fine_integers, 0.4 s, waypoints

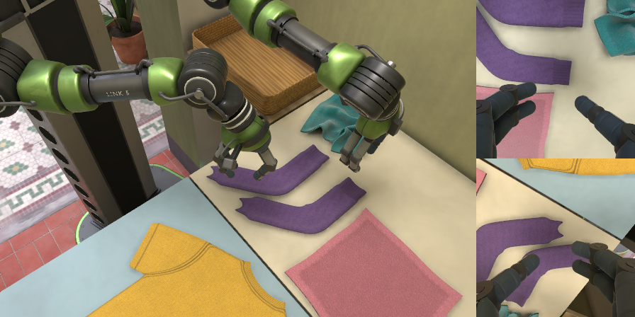R 448 -29 147, 0 0 -100, -96 -27 0, 35, tips 0 -27 146, 12 26 146, -12 26 146. L 631 138 145, -1 -1 -100, 30 95 -2, 43, tips 0 30 145, 12 -30 147, -12 -30 147. Base. Camera 683 -412 776, -33 51 -79, 84 54 0
44833,-2880,14676,-25080,18917,62,3537,0,-2673,14559,1152,2575,14627,-1152,2575,14627,63141,13847,14458,-4772,-31001,248,4293,0,3039,14490,1151,-2964,14659,-1151,-2965,14659,0,0,0

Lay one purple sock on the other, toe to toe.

44885,-2842,5416,-25162,18810,73,3551,0,-2700,14564,1152,2611,14635,-1152,2612,14635,63240,14432,5312,-4638,-31013,244,4290,0,3029,14530,1152,-2927,14635,-1151,-2927,14635,7,-16,-1
